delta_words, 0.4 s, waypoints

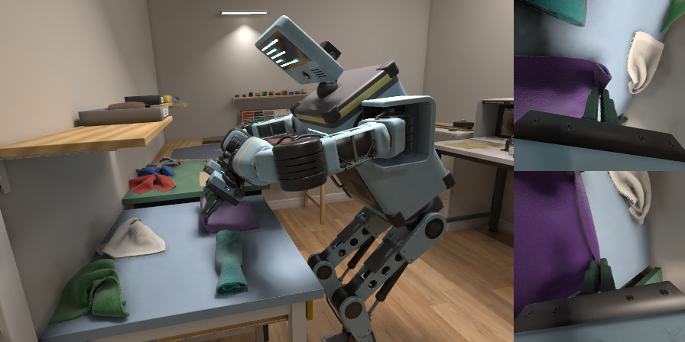R -203 344 1004, -58 75 -33, -75 -65 -15, 7. L -172 345 855, -65 76 -2, -75 -65 -14, 6. Base. Camera 1162, -1 25 97, 100 5 0

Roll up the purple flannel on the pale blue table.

R left 8 down 3 near 2 tipnear 1 tipleft 2 close 1 L left 9 down 3 near 2 tipleft 2 open 1 B500500500
